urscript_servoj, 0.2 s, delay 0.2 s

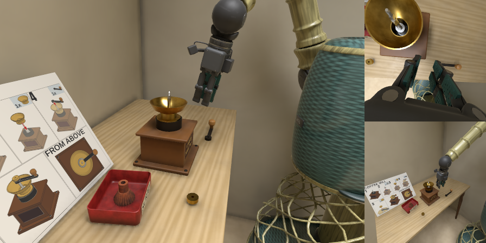R joints 157 2 50 115 -40 -54 -89, 548 109 194, 21 -11 -97, -34 -94 3, 32. Torso joints 459. Camera 559 778 388, 8 -92 -39, -99 -10 3
servoj([2.7465, 0.0401, 0.8643, 2.0138, -0.6968, -0.9461, -1.5564])
rq_move(182)
set_torso([0.459])

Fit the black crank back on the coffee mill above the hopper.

servoj([2.7850, 0.0212, 0.7272, 2.0919, -0.5177, -0.8093, -1.1503])
